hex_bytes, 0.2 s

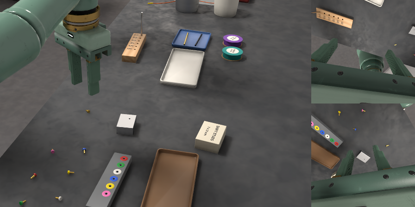R -123 422 723, 0 100 0, -70 0 71, 44. L -61 321 1034, 0 100 0, -9 0 -100, 110. Camera 563, 2 54 84, 100 -3 0

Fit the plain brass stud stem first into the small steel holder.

6BE96A91B7F97FA43299E800800800800800800000
